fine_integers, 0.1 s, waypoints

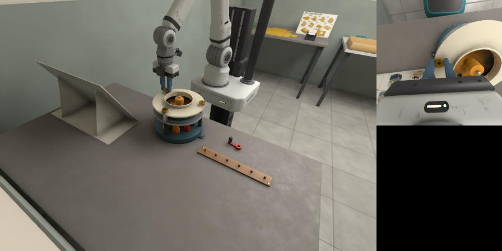R 421 -68 167, 0 0 -100, -6 100 0, 24. Base. Camera 993 458 578, -64 -44 -63, -59 80 5
42105,-6806,16713,-896,31388,-3,2407,0,0,0

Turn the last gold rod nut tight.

42109,-6814,16727,-660,31395,-3,6,0,-1,0
